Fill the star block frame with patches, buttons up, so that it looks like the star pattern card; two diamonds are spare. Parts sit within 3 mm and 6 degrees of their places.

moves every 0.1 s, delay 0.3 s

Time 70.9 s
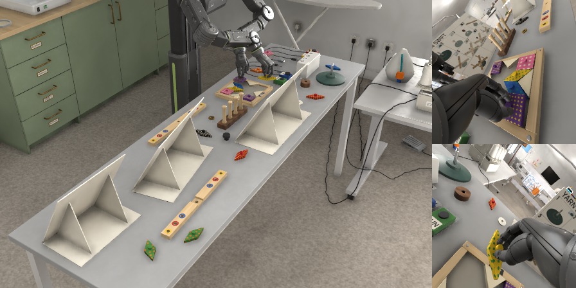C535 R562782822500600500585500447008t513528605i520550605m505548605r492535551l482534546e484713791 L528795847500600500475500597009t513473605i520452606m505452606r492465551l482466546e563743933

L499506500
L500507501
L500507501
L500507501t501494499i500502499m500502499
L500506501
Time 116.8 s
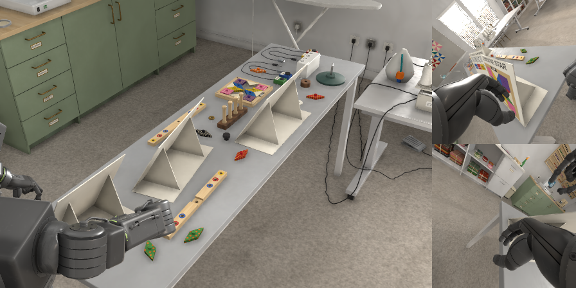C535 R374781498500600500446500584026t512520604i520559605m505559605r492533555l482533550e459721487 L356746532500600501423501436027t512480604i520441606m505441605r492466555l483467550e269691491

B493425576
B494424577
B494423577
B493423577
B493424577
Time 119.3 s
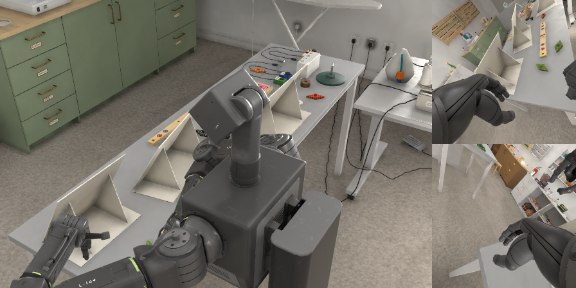C535 R449781486500600500401500488026t512520604i520559605m505559605r492533555l482533550e495721559 L411746484500600500524500403027t512480604i520441606m505441605r492466555l483467550e414691387

B502491500
B505480499
B508469500
L504499507499500500500 B510459500
B512450500
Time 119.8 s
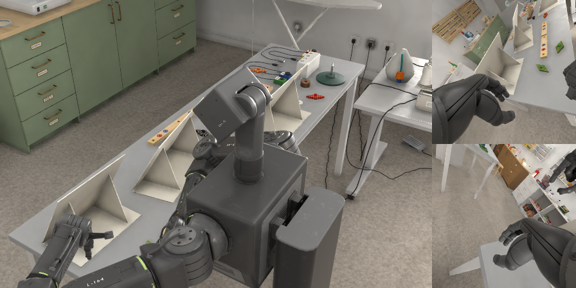C535 R451781487500600500401500487026t512520604i520559605m505559605r492533555l482533550e496721562 L412747485500600501526501403027t512480604i520441606m505441605r492466555l483467550e417691389

B513442500
B514437500
B515435500
B516434500
L501499500 B516435500
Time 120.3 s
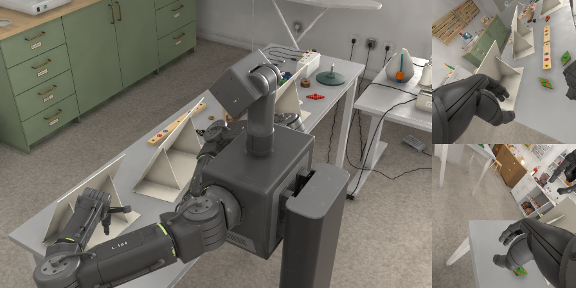C535 R459781513500600500401500487026t512520604i520559605m505559605r492533555l482533550e504720584 L420746511500600500526500403027t512480604i520441606m505441605r492466555l483467550e424691411

B515437500
B513443500
B511450500
B510459500
B508468500
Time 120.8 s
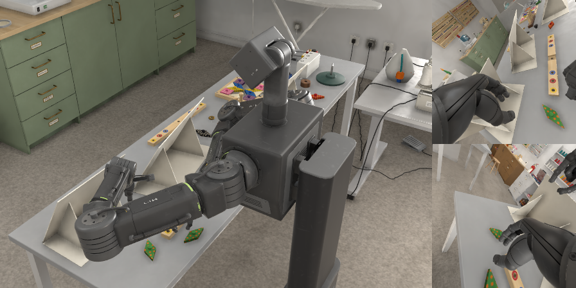C535 R471781546500600500401500487026t512520604i520559605m505559605r492533555l482533550e515721617 L432746544500600500526500403027t512480604i520441606m505441605r492466555l483467550e436691444

B505479500
hold
hold
hold
hold
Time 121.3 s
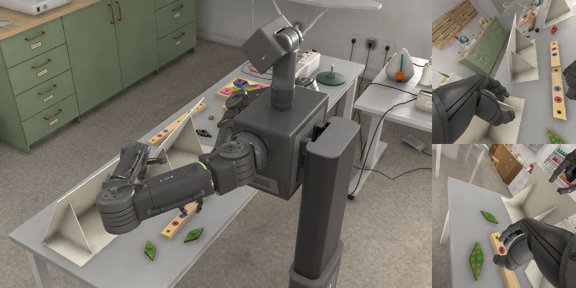C535 R477781563500600499401500487026t512520604i520559605m505559605r492533555l482533550e522721636 L438746562500600500526500403027t512480604i520441606m505441605r492466555l483467550e443691463

hold
hold
hold
hold
hold
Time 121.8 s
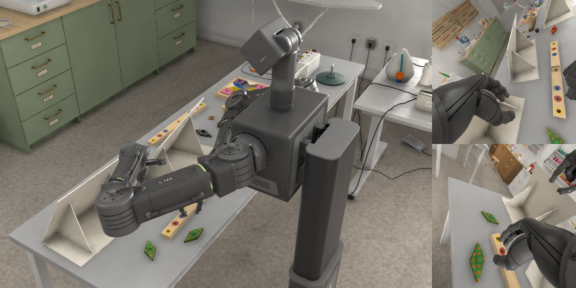C535 R476781562500600500401500487026t512520604i520559605m505559605r492533555l482533550e522721637 L438746560500600500526500403027t512480604i520441606m505441605r492466555l483467550e443691464

hold
hold
hold
R503511498500507500500 L502506498500496500500
R504522495500514500500 L503513494500491500500
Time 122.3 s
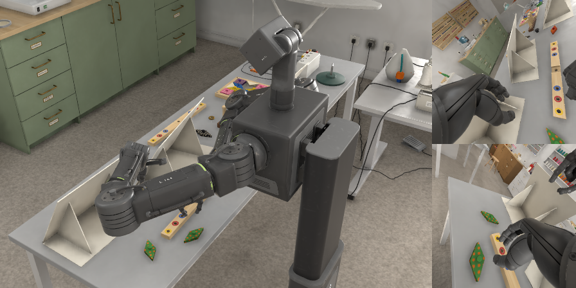C535 R477781562500600500401500487026t512520604i520559605m505559605r492533555l482533550e522721637 L438746560500600500526500403027t512480604i520441606m505441605r492466555l483467550e443691464

R505527493500516500500 L504523489500485500500
R505524494500512500500 L505530485500481501500
R504516496500507500500 L505535484500478501500
L505536484500477500500
L505537484500476500500
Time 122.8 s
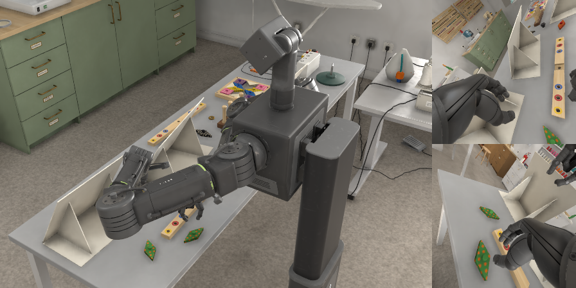C535 R477788561500600500400500500026t512520604i520559605m505559605r492533555l482533550e523726633 L438751558500600500536500407027t512480604i520441606m505441605r492466555l483467550e444693463

L505537484500476500500
L505537483500476501500
L506536483500477501500
L505536483500477501500e504520505
L505536484500477500500
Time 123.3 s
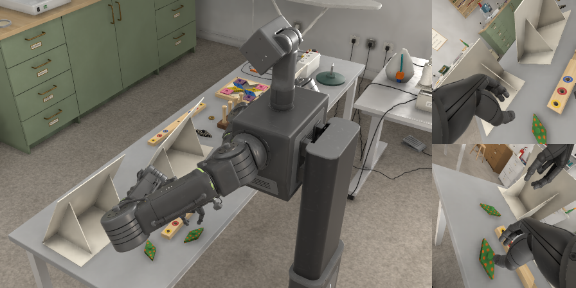C535 R478791560500600500400500504026t512520604i520559605m505559605r492533555l482533550e524730630 L440767551501600500565500424027t512480604i520441606m505441605r492466555l483467550e446701461

L505535486500478500500
L505534488499480500500
L503530491499484501500
L503526495499488501500
L502516498
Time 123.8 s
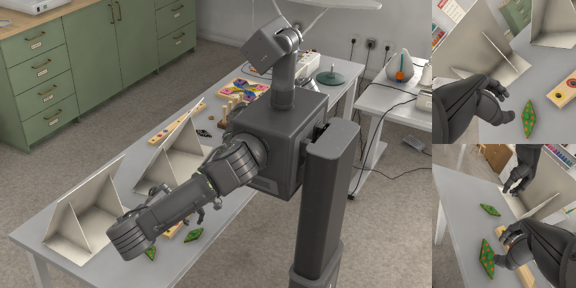C535 R478791560500600500400500504026t512520604i520559605m505559605r492533555l482533550e524730630 L441784544500600500588500452027t512480604i520441606m505441605r492466555l483467550e449712463

L502508499500497500500
hold
hold
hold
R502512502e501502499 L502512503
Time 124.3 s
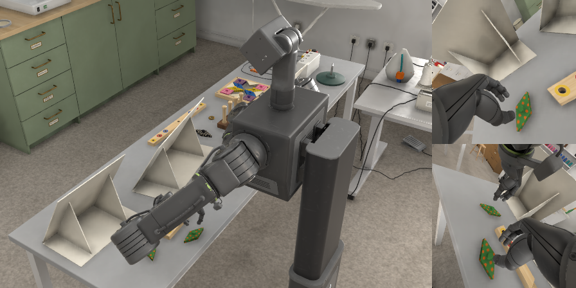C535 R478791560500600500400500504026t512520604i520559605m505559605r492533555l482533550e524730630 L442791542500600500592500462027t512480604i520441606m505441605r492466555l483467550e450716465

R504524504e504506498 L503524505
R504531504 L503531505
R503528503t500502500i500498500m500498500 L503528503t500498500i500503500m500502500
R502520502t501504500m500498499 L502520502t500496499i500503499
R502513500t500502500m500498500 L502512501t500498500i500502500
Rt500503500i500499500m500498500 L501506500t500496500i500502500m500501500
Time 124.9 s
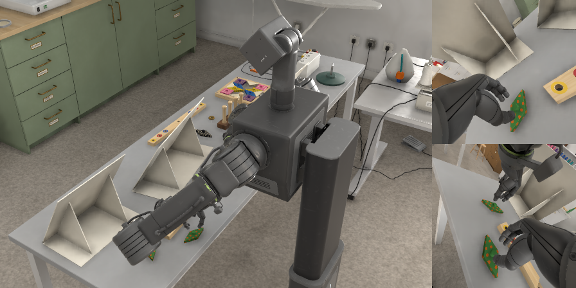C535 R478797561500600500400500504026t512520604i520559605m505559605r492533555l482533550e525732630 L442797544500600500592500462027t512480604i520441606m505441605r492466555l483467550e450720467

R501503500t500499500m500499500 Lt500500501i500500501
Lt500501500
Rt500501500i500498500m500497500 Lt500499500i500503500m500503500
Rt500504500i500496500m500495500 Lt500495500i500507499m500505500
Ri500495500 Lt500495500i500507499m500505500
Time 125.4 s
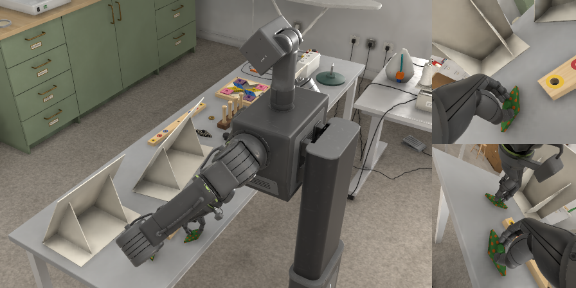C535 R479803561500600500400500504020t513523604i520556605m505556605r492533555l482533550e526734628 L442803544500600500592500462021t513477605i520444606m505443605r492466555l483467550e451723469

Rt500504500i500495500m500495500 Lt500495500i500506500m500505500
Rt500503500i500495500m500495500 Lt500495500i500504500m500505500
Rt500503500i500495500m500495500 Lt500497500i500505500m500505500
Rt500499500i500495500m500500499 Lt500498499i500502499m500501499
Rt500503499i500499499m500499499 Lt500495498i499502499m500502498r500500499l500500499
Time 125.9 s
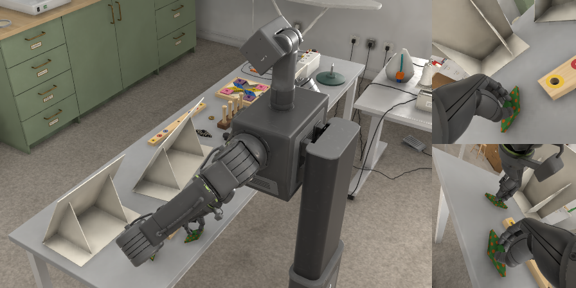C535 R479803561500600500400500504012t513526604i520551605m505551605r492533555l482533550e526734628 L442803544500600500592500462010t513473605i520451605m505448605r492466555l483467550e451723469

Rt500505499i500499499m500498499r500501498l500501499 Lr500500497l500500498
Rt500507498m500497499r500500498l500500498 Lt501493498i499503499m500504499
Rt500505499r500500497
Ri499498499l500500498
Lr499500498l500499499
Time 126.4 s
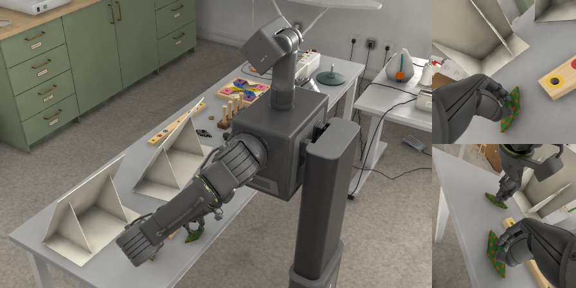C535 R479803561500600500400500504009t513527604i520549605m505549605r492534554l482533549e526734628 L442803544500600500592500462008t512472604i520453605m505450605r492466553l482467548e451723469

Rr500501499
hold
L501492500e497495501
L501480500e495489497
R501493500 L500464502500504500500e492480492
R501481500 L497448504500509500500e491471487
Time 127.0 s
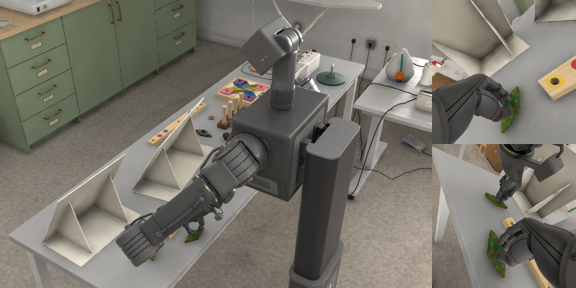C535 R479803561500600500400500504009t513527604i520549605m505548605r492534552l482533547e526734628 L442803544500600500592500462008t513472604i520453605m505450606r491466551l482466547e451723469

R500465505 L494437507500513500500
R498451512e494475520 L490432510500515500500
R497443522500501500500e496468527 L488431512500516500500
R495441530500502500500e499463531 L486431515500517500500
R493443537e505461534 L485432516500517500500
